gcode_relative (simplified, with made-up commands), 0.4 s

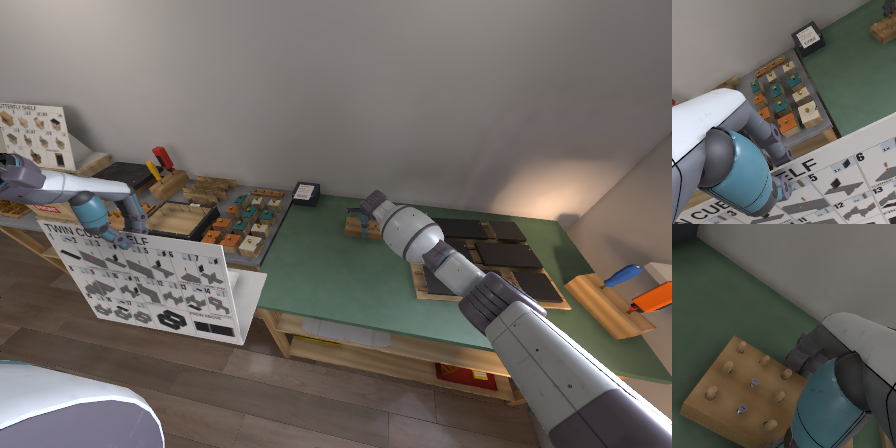R 860 3 27, 0 0 -100, 100 0 0, 84, tips 22 3 154, 30 107 155, 6 108 154. L 356 482 407, -19 -3 -98, -98 -10 19, 0, tips 17 -53 151, 32 -69 154, 4 -71 155. Base. Camera 132 14 753, 70 12 -71, 17 -99 0

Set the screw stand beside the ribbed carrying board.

T1 G91 G1 X-5.0 Y-1.9 Z33.1 A0.0 B0.0 C0.0 S69.5
T2 M100 (thumb) 1.3 -0.3 -0.1
